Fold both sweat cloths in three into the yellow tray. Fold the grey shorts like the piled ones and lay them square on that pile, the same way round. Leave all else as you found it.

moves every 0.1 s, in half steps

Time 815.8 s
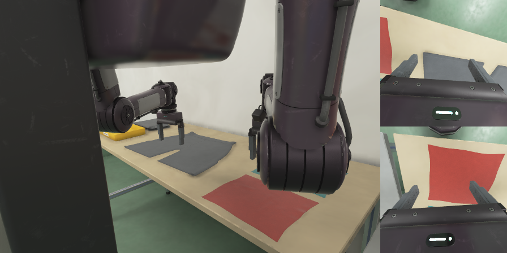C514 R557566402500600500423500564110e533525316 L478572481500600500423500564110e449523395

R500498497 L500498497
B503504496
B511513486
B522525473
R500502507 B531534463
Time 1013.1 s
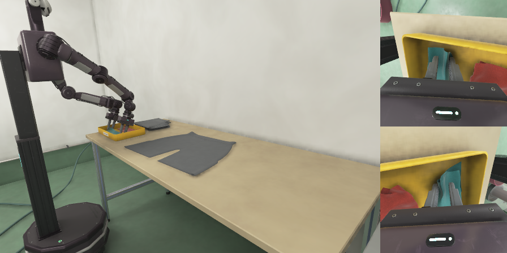C514 R371608649470592475429461441022e359497617 L333607695468592478571539559022e278526665

R503494500506500492500e542488474 L504496505506500492500e502500497
R506494505510500490500 L511496508507500490500
R511494508511500488500 L516496509511500488500
R513494509511500488500 L513498509512500487500
R513494512512500487500 L513496512511500485500
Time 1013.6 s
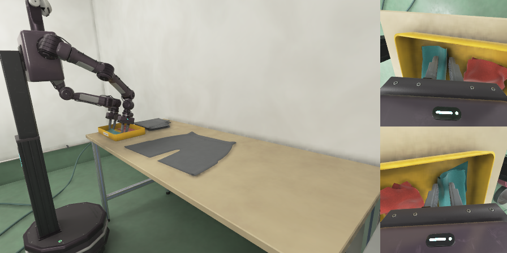C514 R375607652479596483426473438022e371494608 L336607697477596486574527562022e275527662

R512496511512500487500 L512496514511500485500
R512496511511500488500 L513496512509500487500
R511496508508500489500 L510498510508500489500
R510494507507500490500e508504486 L510494507507500490500
R506488505508500493500e510500483 L505488504506500492500
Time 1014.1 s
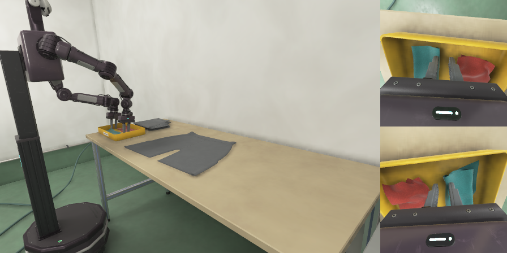C514 R378606655490599492424487436022e377492601 L340606701489599494576513563022e273529660

R504480501506500495500e513492485 L502480501505500494500
R504472501505500494500 L503474500505500494500
R507468500506500492500 L501470498506500492500
R509464502508500493500 L502466501506500492500
R506464502508500493500 L503464500504500491500
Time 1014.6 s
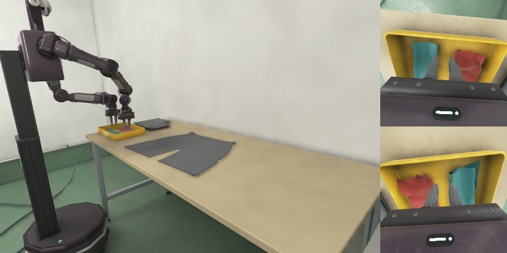C514 R380599655497600497423496436022e382488595 L341599701496600499577504564022e268530658

R508466503506500492500 L504464501504500491500
R506468502506500492500 L503468502506500492500
R506470502505500494500 L502472501506500492500
R504476501504500495500 L501476498503500492500
R503486500502500497500
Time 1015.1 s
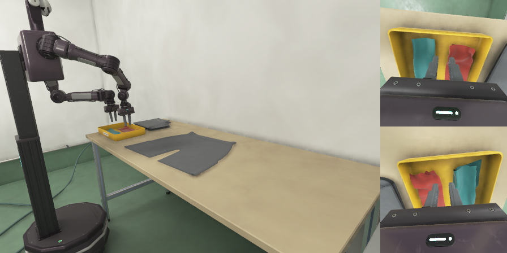C514 R383591656503600503423504436022e386484590 L342591701504600503577495564022e263531657

L498496499
hold
hold
hold
hold
R497500500
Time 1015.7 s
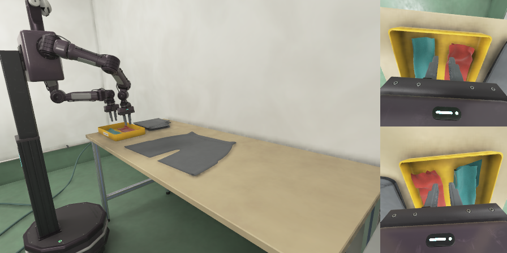C514 R383590656504600503423505436022e386484590 L342590701504600503577495564022e263531657

R499502502
hold
hold
hold
R489502495500500500497 L494502495500500500497
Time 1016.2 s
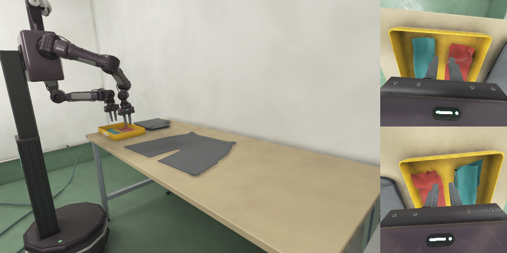C514 R383591657504600503423505436022e386484590 L342591701504600503577495564022e263531657

R483506490501500498500 L488506489501500498494
R478510486 L483510485
R476514485 L481512481501500498489
R473518483501500498500 L480516480
R473518483501500498489 L480520480501500498497
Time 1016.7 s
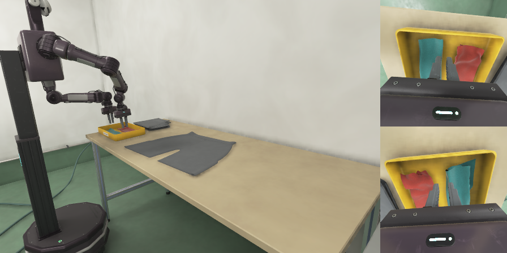C514 R377595653505600504423506436013e386487588 L338594697505600504577494564006e258532653

R470520483 L480522480
R470522483501500498500 L480524480
R472524484 L481524481
R475524487501500498494 L481522481501500498494
R477520488e496508502 L483520485
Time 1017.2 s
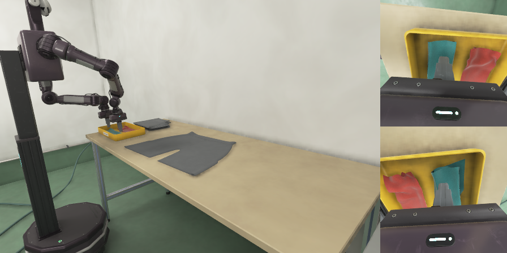C514 R370601650506600505423508436000e384491586 L333601692506600504577493564000e254533647

R481518489 L485516489
R489514495 L490514493
R497514498 L497514498e513498492
R500514500 L500516497e516498492
R498516499 L500518497e514498495
